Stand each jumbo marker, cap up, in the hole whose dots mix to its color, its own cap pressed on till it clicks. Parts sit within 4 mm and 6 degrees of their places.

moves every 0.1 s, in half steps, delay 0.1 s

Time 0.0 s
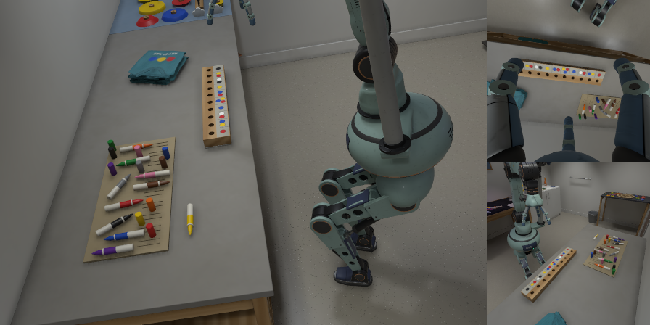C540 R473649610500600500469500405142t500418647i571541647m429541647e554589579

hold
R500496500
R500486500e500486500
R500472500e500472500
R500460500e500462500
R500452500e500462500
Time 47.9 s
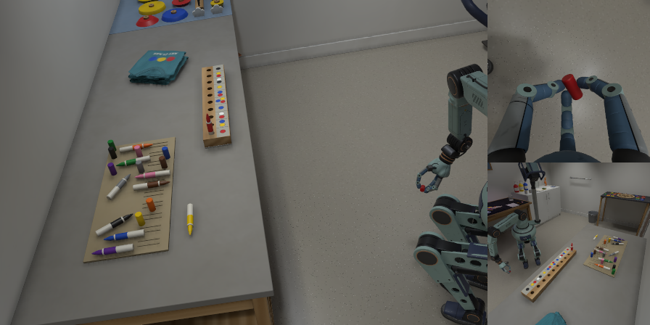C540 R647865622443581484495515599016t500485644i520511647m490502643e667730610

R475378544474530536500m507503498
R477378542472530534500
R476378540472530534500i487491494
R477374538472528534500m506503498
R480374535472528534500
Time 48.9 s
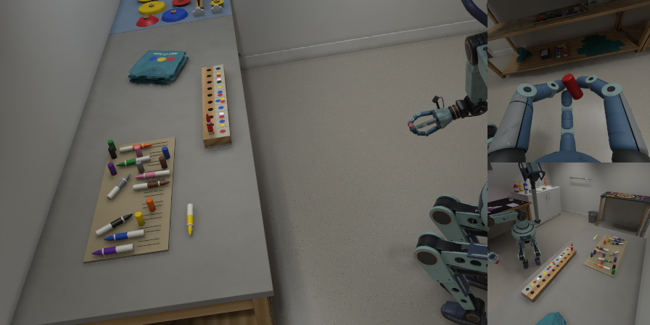C540 R635796641404527501519565574016t500485644i520511647m490502643e675699609

R492372511474526536500
R495384506476522532500
R498402503481518526500
R499426502487512518500
R498450499492506511500
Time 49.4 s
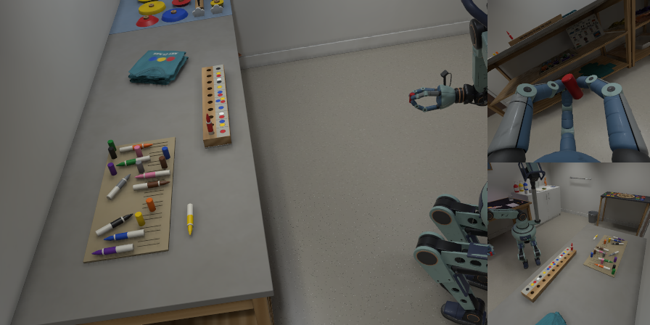C540 R634765643402503518512582555016t500485644i520511647m490502643e673683604

R500476500
R500492500
hold
hold
R500500500
R500494500e500494500
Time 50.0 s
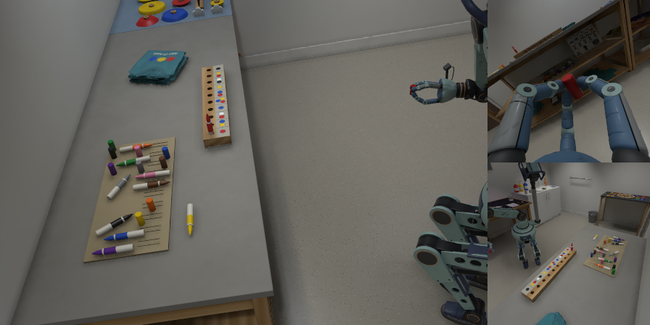C540 R634761643402500519510584553016t500485644i520511647m490502643e673682603

R500486500e500486497
R500476500i487490493e501478496
R500468500e501468496
R500458500e504458495
R501450498i485493494m505500498e505452494
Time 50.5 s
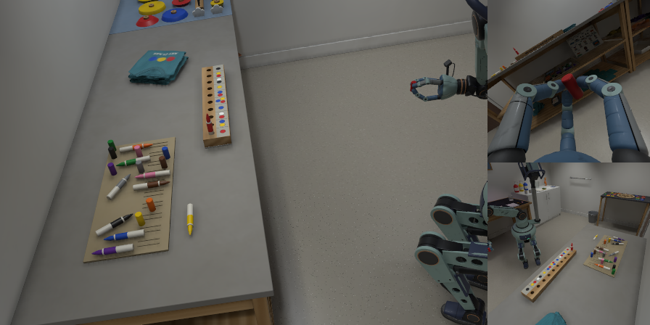C540 R634755643402500519510584553016t500485644i521510647m490503643e673674602

R501444498e505446489
R500446500e504450491
R500456500i487492494e506458495
R500462500m506503498e507462498
R500462500i488491494e507462498
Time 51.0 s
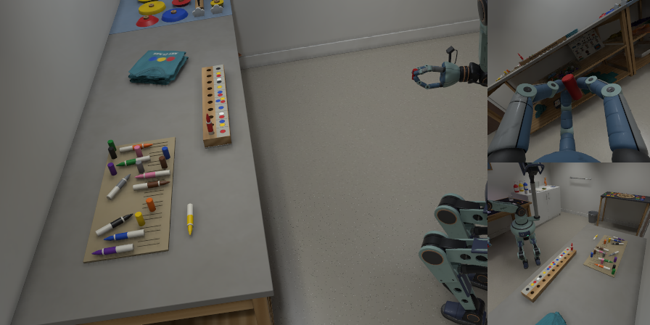C540 R634741643402500519510584553015t500485644i519512647m490501643e675662600

R500462500e507462498
R500462500i488490493e506462499
R499460502e506460499
R499458502m506504498e506458499
R500460500e506460499
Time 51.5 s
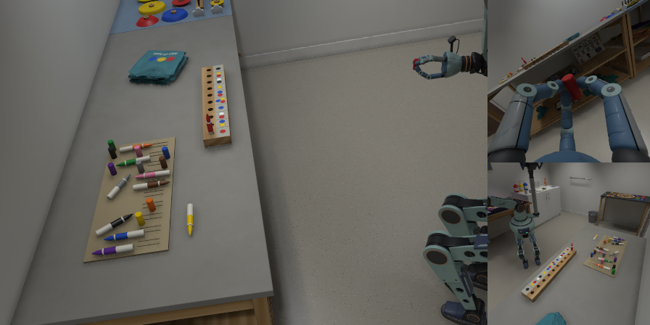C540 R634730643402500519510584553015t500485644i519511647m490501643e676651600

R500462500i488490494m506505499e506460499
R498460499e503460500
R497458500e503458500
R499460502e503460500
R500460500i486493493m505501498e503460500
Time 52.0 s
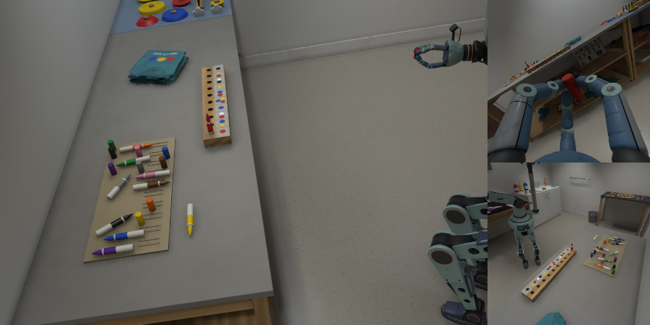C540 R633719643402500519510584553016t500485644i521510647m491502643e678639599

R500458500e503458500
R500456500e503456500
R499458502e503458500
R499458502e502460501
R500458500e502458501
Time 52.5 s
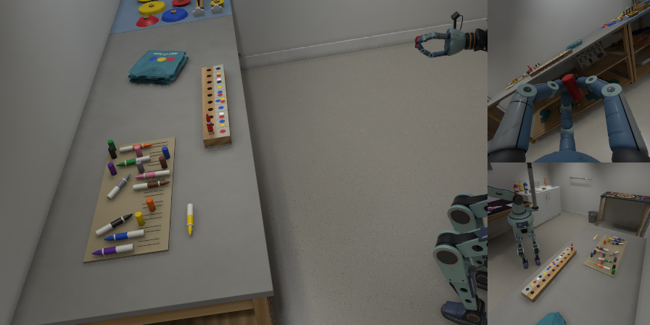C540 R633708643402500519510584553015t500485644i519511647m490501642e678628599

R500458500e503458502
R499458502i488491494m506503499e503458502
R499456502e503456502
R500460500e505458504
R500460500e506458505
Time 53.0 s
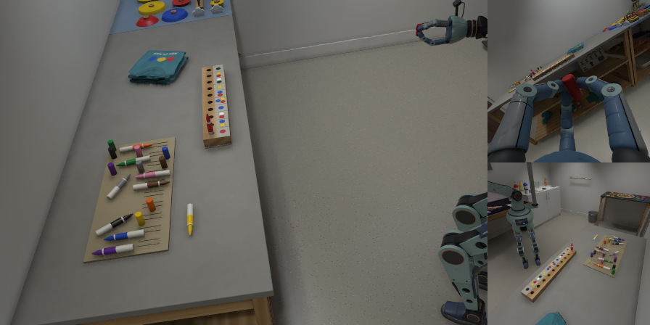C540 R633696643402500519510584553015t500485644i519511647m490501643e679616600

R500460500e507458508
R498468499t500503498i489490494m506504498e509462509
R500476500e509470511
R501486498e509480509
R503492500
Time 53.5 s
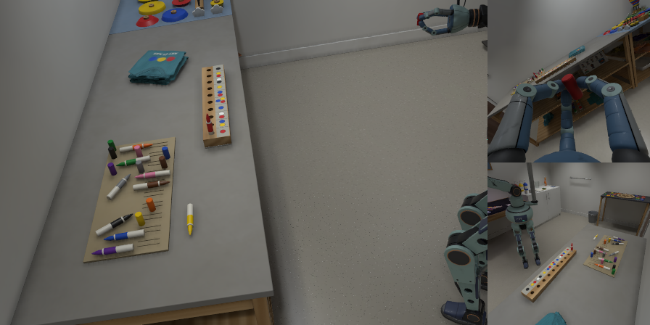C540 R633688643402500519510584553015t500485644i520510647m491501642e681607602

R504500498
hold
hold
hold
hold
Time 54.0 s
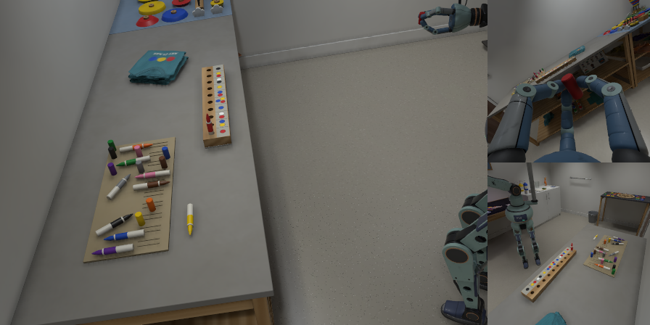C540 R634688643402500519510584553015t500485644i520510647m491501642e682607602

B502501501
B507504505
B514508511
B521513517
B528518522
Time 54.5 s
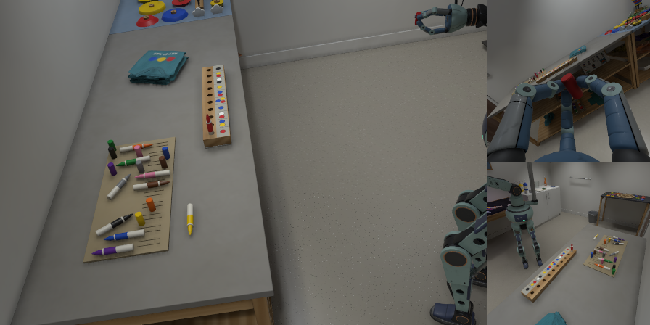C540 R627687642401500517509584553015t500485644i521510647m491501642e673607602

B534521526
B540525531
B544528534
B549532539
B552534541
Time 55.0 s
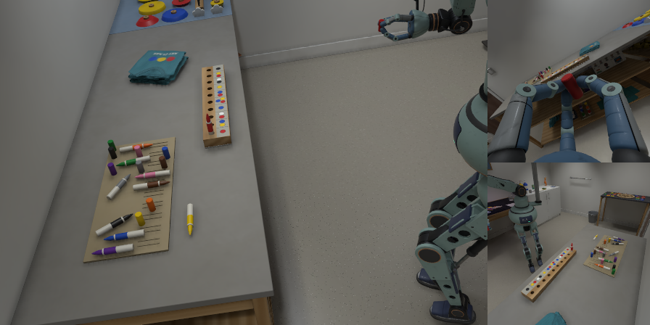C540 R588687636400500506503584554015t500485644i521510647m491501642e637607601

B555535543
B557537545
B558538546
Ri487492494m506505499 B560540548
B560540548
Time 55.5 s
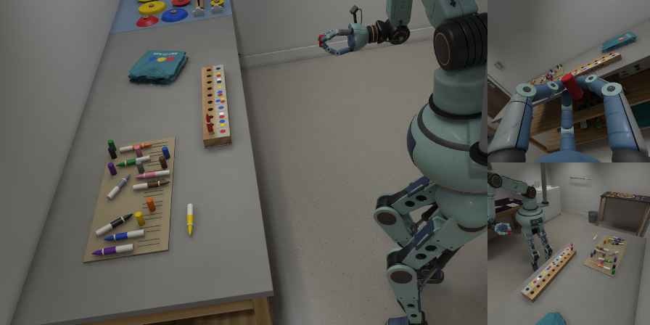C540 R533687619401500489494584554015t500485644i521510647m491501642e586607592

Rt500503499i485494493m504501498 B559539547
B558538546
B554535543
Ri487491494m505503499 B550532540
Ri488490494 B548531538
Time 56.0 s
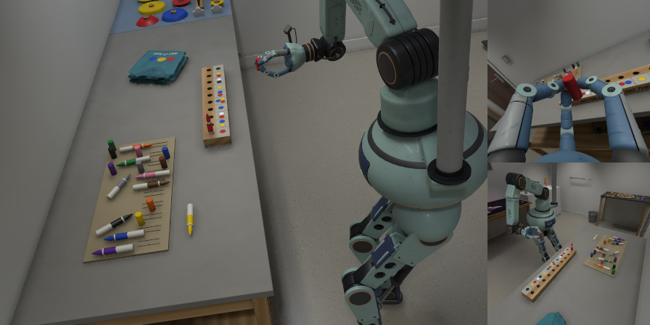C540 R481688592404500472485584552015t500486644i519512647m490500642e539607575

Ri489490494 B544528534
Rm506504499 B539525530
B533520526
B526516521
B519512515
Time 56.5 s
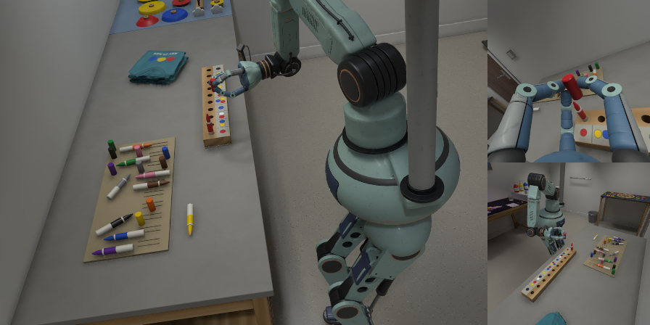C540 R448687569408500461479584550015t500486644i519511647m490501642e510607560

B512508510
B506503504
hold
hold
hold
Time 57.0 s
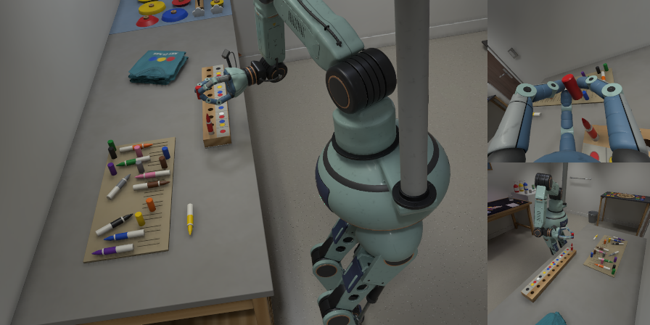C540 R442687564409500459478584549015t500486644i520511647m490501642e505607558

hold
Ri489490494m506505499
hold
hold
R506518492i486493494m504501498
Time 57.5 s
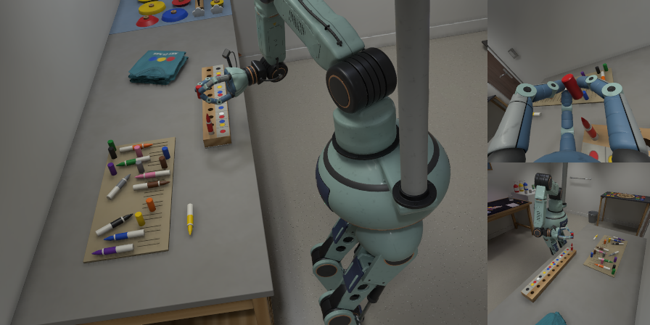C540 R442687564409500459478584550015t500486644i521510647m491502643e505607558

R512536487
R511544488499500502500
R509546491m505502499
R505536494i487491494m505503499
R502522497
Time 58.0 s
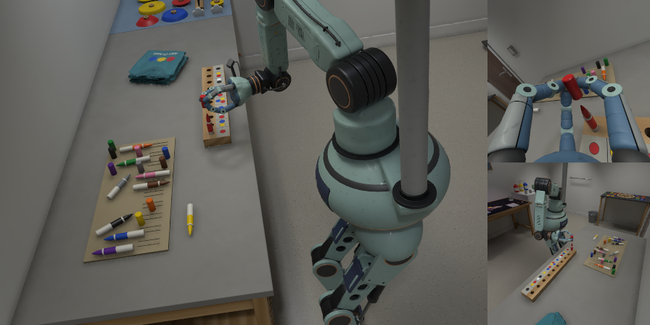C540 R445697561409499459477584549015t500486644i519512647m490501642e505616561

Ri488491494
R500502500
Ri488490494
hold
Rm506504499
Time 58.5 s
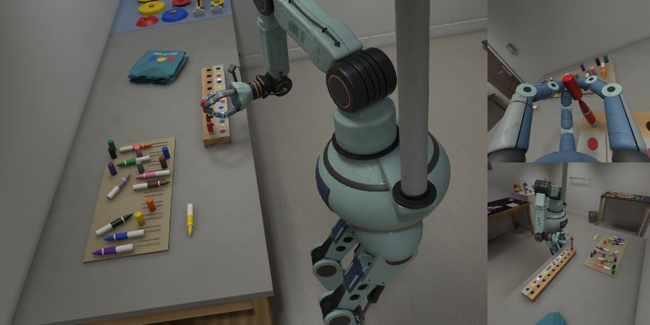C540 R445699561409499459477584549015t500486644i520511647m490501642e504617561

hold
R500502500
R500510500502500501500
R501520498
R501526498502498501500
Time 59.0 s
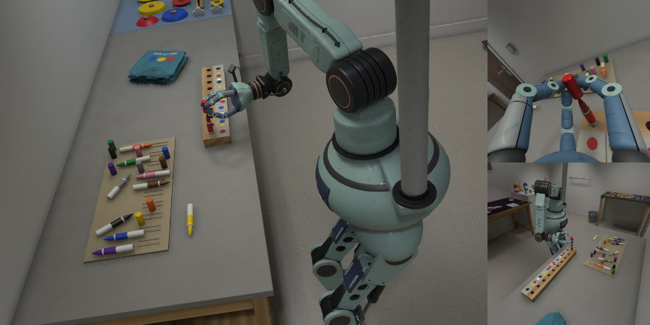C540 R445700561409499459477584550015t500486644i520511647m491502643e504619562

R500526500
R500522500500500500500
R500522500
R500518500
R500516500
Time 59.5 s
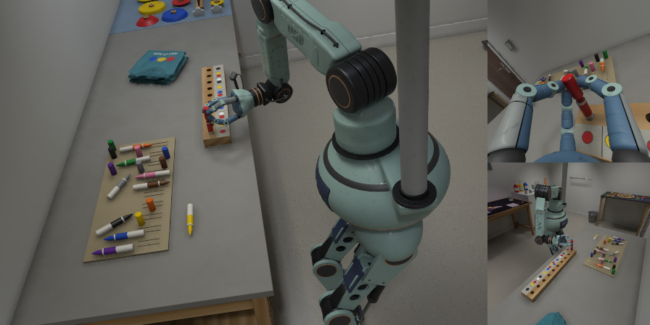C540 R445707561409499458476583550015t500486644i520510647m491502643e504625563

R500512500
R500510500
R500510500
R500510500
R500508500i485495494
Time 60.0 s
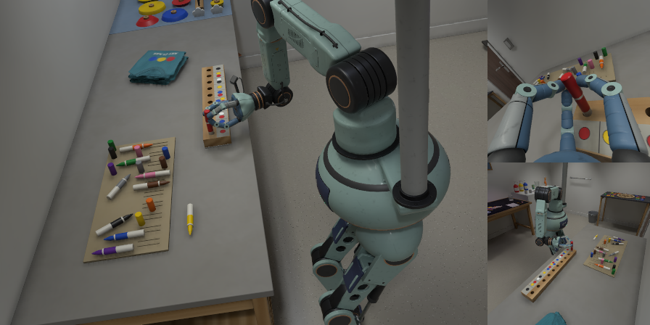C540 R445710561409499458476583550015t500485644i522508647m491501642e503627563

hold
Ri484496494m504506500
hold
Rt500502499i488497495m502503500
R500502500t500501500i496499499m501501500
R500498500t500499500i501500500m499501500
Rt500497500i503502500m497502500
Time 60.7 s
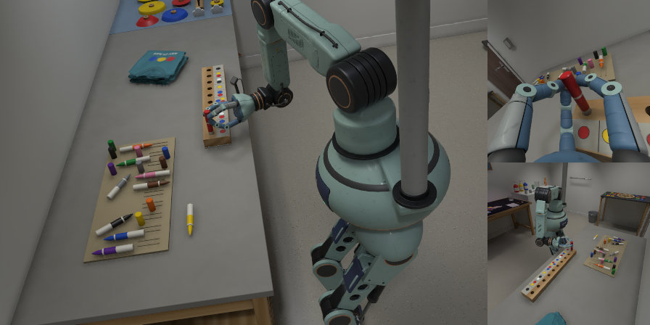C540 R445710561409499458476583550016t500485644i523508647m491499642e504627563

Rt500495500i504502499m496503500
R500496500t500495500
R499492502i501501500m494505502
R499480502500500497500t500497501i498501500m492507503
R495468496501498491500t500496502i496502500m492508503
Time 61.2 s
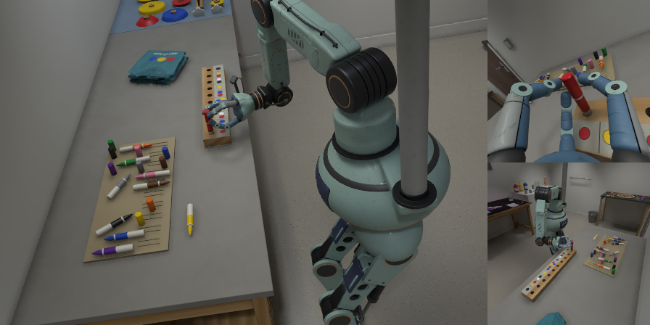C540 R445709561409499459476583550026t500479644i526510647m486503643e504625563

R479452482502496477500m494507503
R457446461504494461500
R436454436505490449500t500498501m498503501
R426472419506490445500
R423486409506490445500
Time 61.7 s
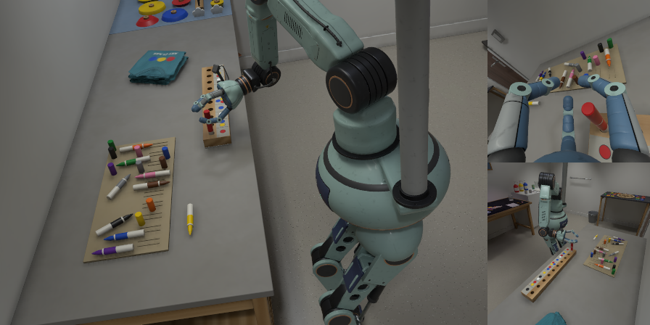C540 R434698550416528454501586551034t500475646i523512647m479512646e496597545

R425494403507492446500
R425500399510494445500
R428506398511496448500
R430510399513498452500
R431514398514500453500
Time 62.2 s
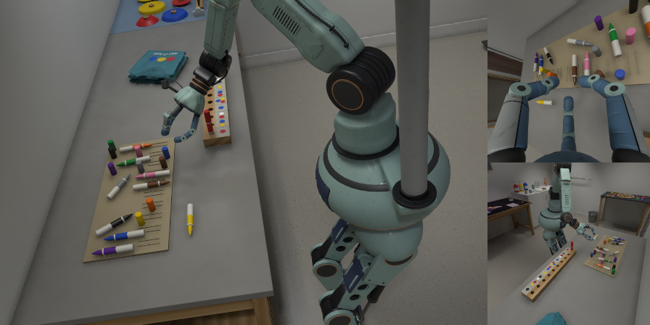C540 R414699524443567453538572558035t500475647i523512647m478512646e485584518

R435516396513502458500
R436518394515504462500
R437522392516504465500
R441524395516506467500
R445528393518508469500
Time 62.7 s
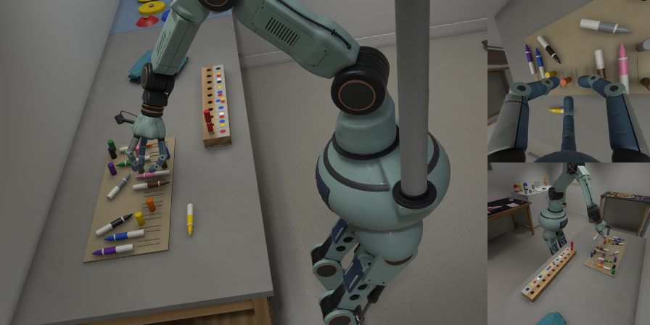C540 R397705496471589465561545565035t500475647i523512647m478512646e473589497

R449532391520508470500
R456536391521510471500
R460542392524512470500
R476546408527512470500
R490550426528514471500
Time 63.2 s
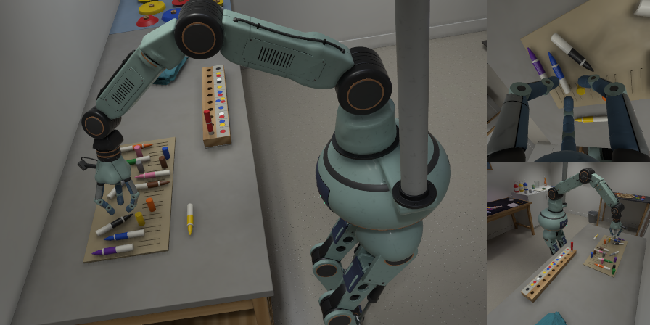C540 R385715467497599485575512565035t500475647i523512647m478512646e460609476

R499544457525512479500
R502536484518508486500
R501520498510504493500
hold
hold
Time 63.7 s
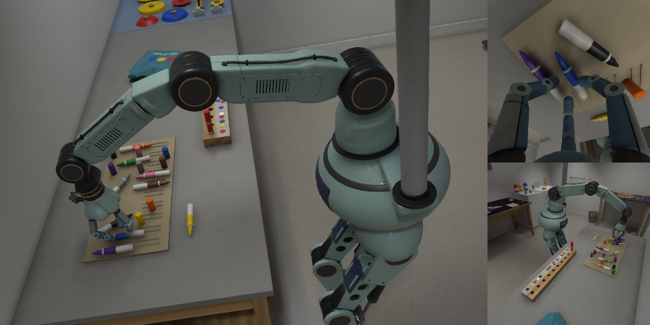C540 R386724459512599502580489559035t500475647i523512647m478512646e456625469

hold
hold
R497502500
R496506502498502499500
R494510501
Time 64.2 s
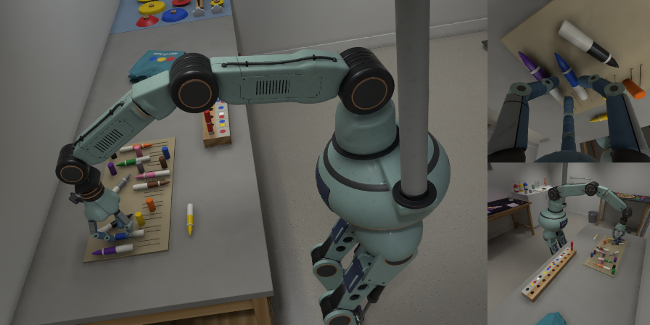C540 R385724460512599501580489559035t500475647i523512647m478512646e456626469

R494510501499502502500
R498512499
R500510500
R500512500
R500512500
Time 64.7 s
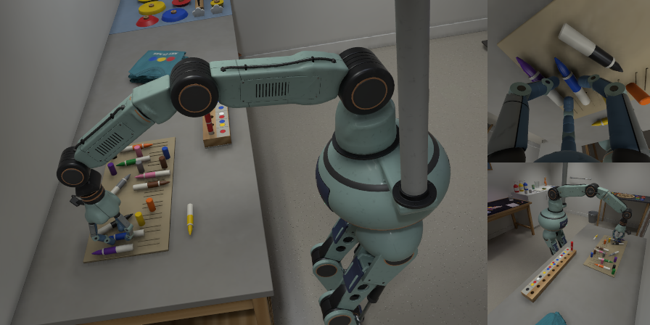C540 R385727460512599501581490558035t500475647i523512647m478512646e455628469

R500512500
R500512500
R500512500t500505500i495498500m504498500
R500500500
Ri495498500
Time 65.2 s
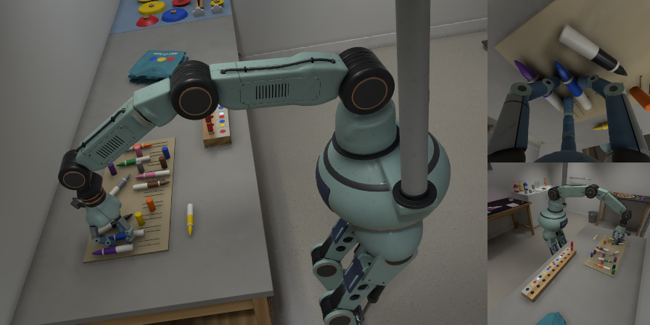C540 R384729460511599501581490559028t500478646i520511647m480511646e455629469

Rt500505500i495497500m504498500
Rt500505500i498499500m504498500
Rt500499500i500500499m504498500
Rt500498500m504498500
Rm505498500
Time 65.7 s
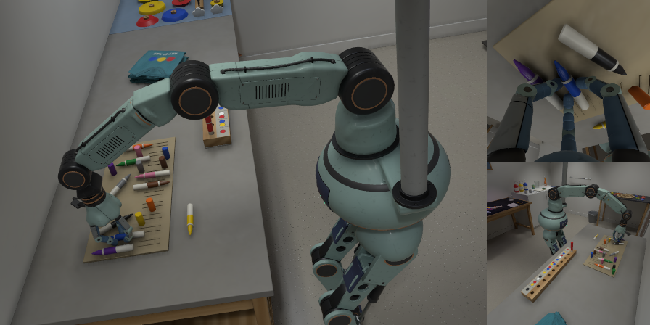C540 R384729460512599501581490558024t500480647i519511647m484509647e455630469

Rm505498500
R500502500m503499500
Rt500504498i495498498m505498497
Rt500508497i490495496m509496495
Rt500510496i487493494m512494493
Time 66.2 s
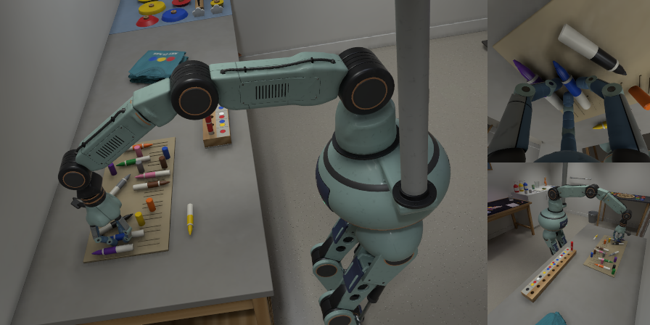C540 R385729460512599501581490558019t500482646i519510646m488506646e455630469

hold
Rt500503499i492495497m505499498
Ri491495496
Rm503502499
hold
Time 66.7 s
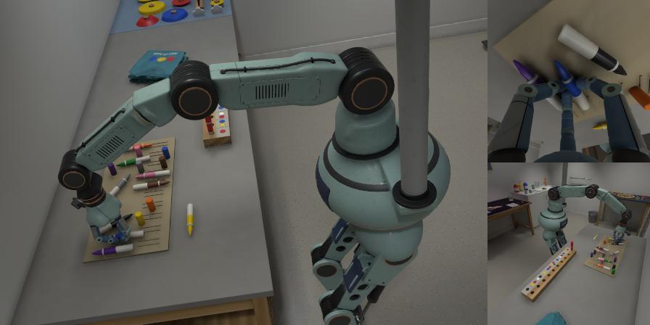C540 R384729460512599501581490558015t500485645i519511646m491502644e455630469

hold
R502484501
R502464504500500503500
R509442519502502511500i492494496m504502499
R517428537503506520500
R529422568504508525500i491494496m505502499
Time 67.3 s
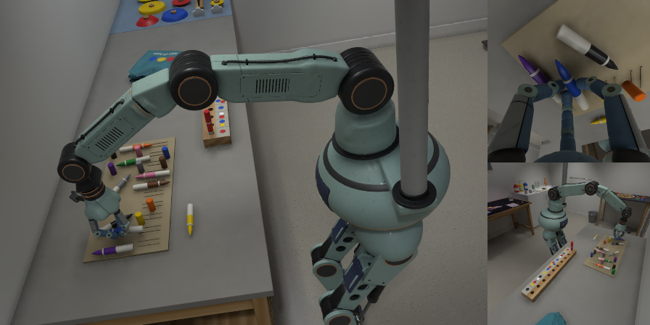C540 R385720462506600502582494557015t500485645i518511646m490502644e459613471

R542432592506508529500i492494496m504502499
R548442607506508532500
R552452612505508531500t500503498i490493495m505502498
R552462612505508531500t500504498i489493495m507501498
R552468615506508532500t500505498i488492494m508501497
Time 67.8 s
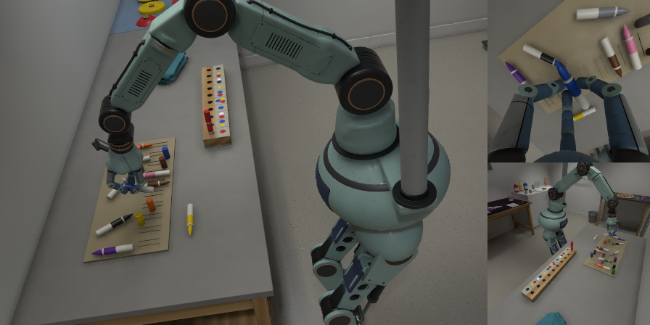C540 R396704489478597507584516551014t500485645i519511646m491502644e476582483

R551472617506508532500
R551474617506508532500t500503498i489494495m506500497
R550478618506510532500t500504498i488493494m507499496
R549480620507510535500
R549480623507510535500
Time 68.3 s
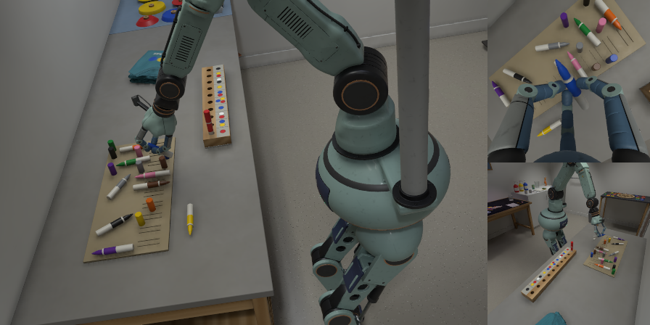C540 R410697520450585515580539546013t500487644i518511646m491501643e489571496

R549482623508510533500t500502499i489494495m505501498
R549486620508510533500t500503499i488493495m507501498
R549490620508510533500
R550494621508510533500m507501497
R550496621508510536500
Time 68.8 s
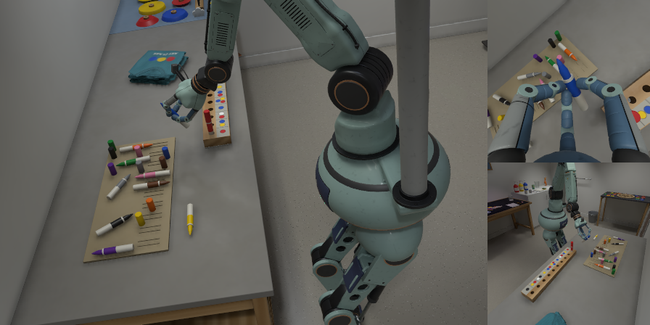C540 R423692553428565526568559543013t500487644i518511646m491501644e494573515

R548500617508510536500
R549506620508512536500
R549518620508512536500i489492494
R545532612508510536500
R535552588508508536500
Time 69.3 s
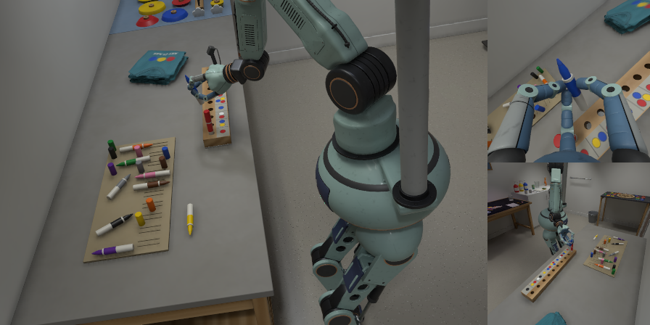C540 R437693585414536537550575542013t500487644i518511646m491501643e498590542

R523564554505506534500
R512560524504506528500
R504544505503504520500t500502499i490493495m506502498
R500524500503502510500t500501499i491494496m505502499
Ri492495496m504503499
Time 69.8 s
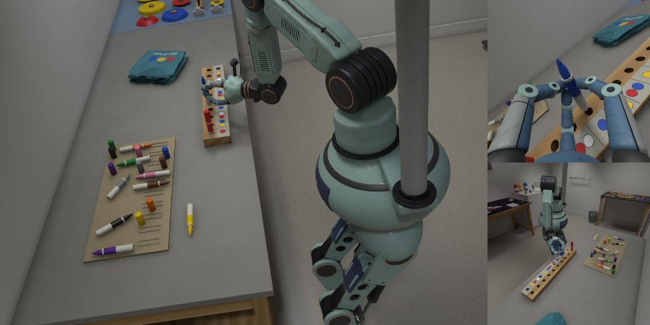C540 R441707596410513542533584544013t500487644i518511646m491501643e496613555

hold
Rt500501500
hold
R500500500499500502500
hold
